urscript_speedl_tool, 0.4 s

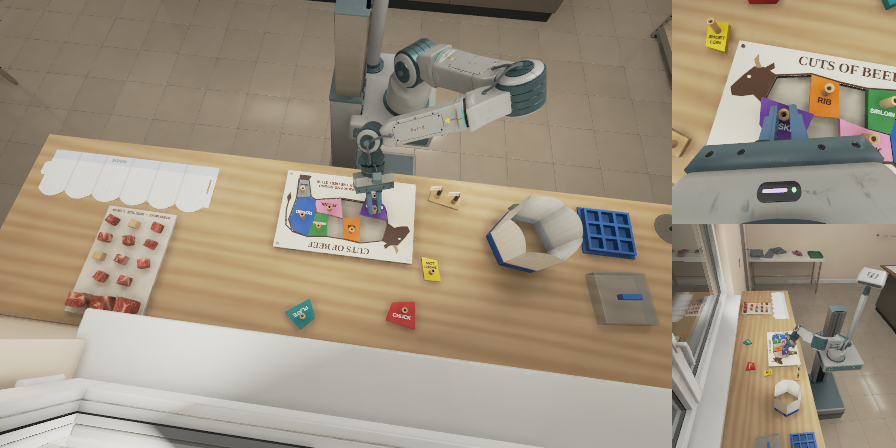R 116 894 372, 11 80 -59, -99 1 -17, 14. Base. Camera 1827, 0 94 34, 100 0 0

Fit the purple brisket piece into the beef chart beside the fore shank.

speedl(in_tool([-0.038, -0.004, 0.049, -0.02, -0.01, 0.00]), a=5)
rq_move(255)
set_base([0.000, 0.000, 0.000])
